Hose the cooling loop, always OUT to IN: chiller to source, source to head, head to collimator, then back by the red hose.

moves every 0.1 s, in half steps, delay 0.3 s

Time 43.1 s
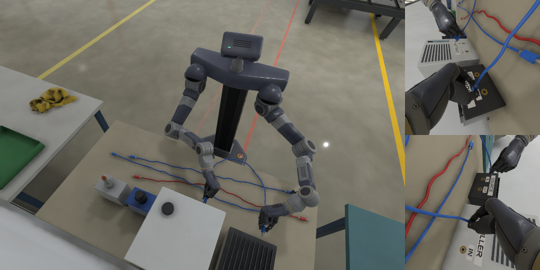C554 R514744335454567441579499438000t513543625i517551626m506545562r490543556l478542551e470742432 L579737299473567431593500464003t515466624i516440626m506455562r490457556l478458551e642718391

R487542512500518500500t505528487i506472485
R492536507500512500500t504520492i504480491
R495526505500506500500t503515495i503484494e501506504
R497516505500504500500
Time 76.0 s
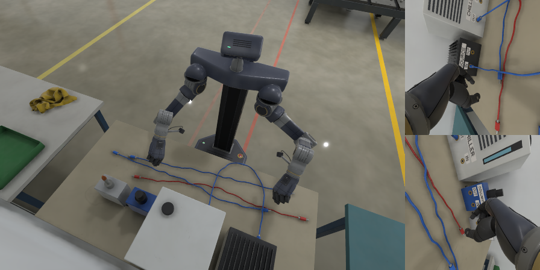C554 R446731378456590494512499401016t515525625i515568625m506543574r490540566l478539560e449744454 L604729329526588461582501558015t515474624i515432625m507456574r490460566l479461560e654728410

R436522539502522500500 L534510540502466500500
R436528539500520500500 L532514540502466500500
R441532536500520502500 L533518538502466500500
R451532530502516502500 L532526533502466500500
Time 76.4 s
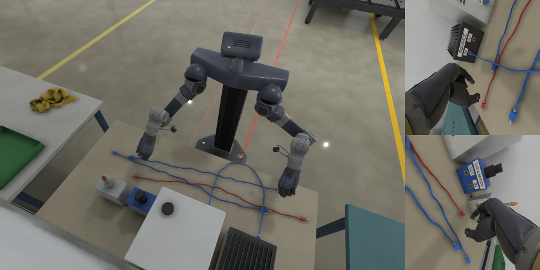C554 R431735387456590502495500400016t515525625i515568625m506543574r490540566l478539560e448747462 L612730339534589470564501577015t515474624i515432625m507456574r490460566l479461560e656731417

R462530523502512502500 L528534531502466498500
R472526516500510502500 L524536523502470498500
R481520512500506502500 L517536516500476498500e496516518
R488514508 L512534509500482498500
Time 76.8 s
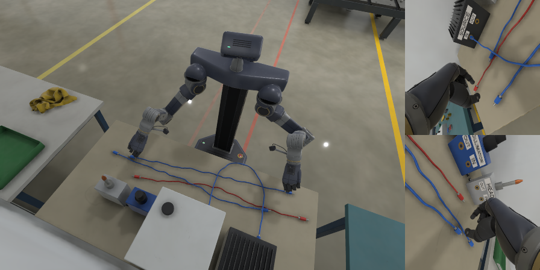C554 R419742395456589508482500402016t515525625i515568625m506543574r490540566l478539560e450751468 L619736347540590481542501591015t515474624i515432625m507456574r490460566l479461560e656736422

R495508505500502500500 L509530504500488498500
R497504503 L505522503500492498500
L502514502
L500506502500498500500
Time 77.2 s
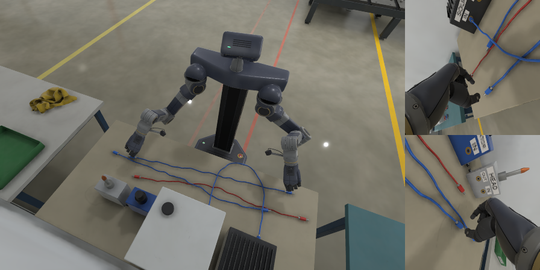C554 R415746397456589510478500402016t515525625i515568625m506543574r490540566l478539560e452754470 L623743350543589489526500597015t515474624i515432625m507456574r490460566l479461560e655739426

hold
hold
hold
hold
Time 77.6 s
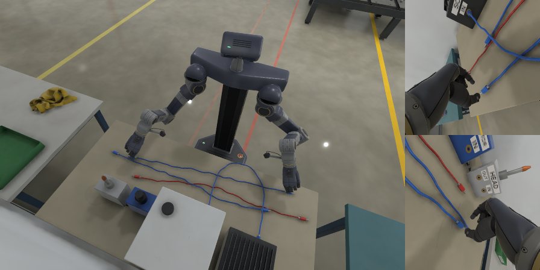C554 R415746397456589510477500403016t515525625i515568625m506543574r490540566l478539560e452754470 L624746350544589490523499597015t515474624i515432625m507456574r490460566l479461560e654741427

L502498500
R502498500
hold
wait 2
R506502499501500506500 L502502502498500498500
